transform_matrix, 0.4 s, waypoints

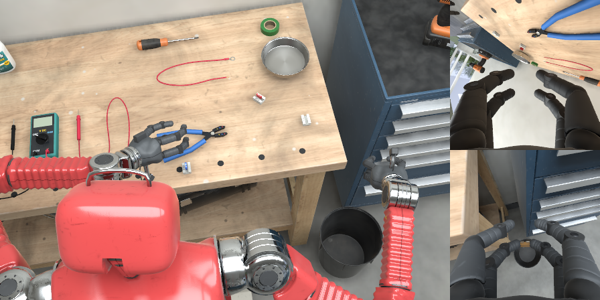R 355 -642 870, 69 -15 -71, -21 -98 0, 30, tips 18 -23 147, 18 23 147, -18 14 145, -18 -15 145. L 458 -87 1047, 58 -71 -40, 58 70 -41, 33, tips 18 24 147, 18 -25 147, -18 -25 146, -18 24 147. Camera -255 -177 2243, 47 -2 -88, -14 -99 -5
right matrix: 0.690 -0.208 0.693 0.355 -0.148 -0.978 -0.146 -0.642 0.708 -0.001 -0.706 0.870; gripper: 0.030; thumb: 0.018 -0.023 0.147; index: 0.018 0.023 0.147; middle: -0.018 0.014 0.145; ring: -0.018 -0.015 0.145
left matrix: -0.573 0.582 0.577 0.458 0.001 0.705 -0.710 -0.087 -0.819 -0.406 -0.404 1.047; gripper: 0.033; thumb: 0.018 0.024 0.147; index: 0.018 -0.025 0.147; middle: -0.018 -0.025 0.146; ring: -0.018 0.024 0.147

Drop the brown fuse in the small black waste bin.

right matrix: 0.691 -0.208 0.693 0.358 -0.148 -0.978 -0.146 -0.647 0.708 -0.002 -0.706 0.723; middle: -0.018 -0.004 0.136; ring: -0.018 0.004 0.136
left matrix: -0.574 0.582 0.577 0.458 0.001 0.705 -0.710 -0.087 -0.819 -0.406 -0.405 1.047; thumb: 0.018 0.024 0.146; index: 0.018 -0.025 0.146; middle: -0.018 -0.025 0.147; ring: -0.018 0.025 0.146
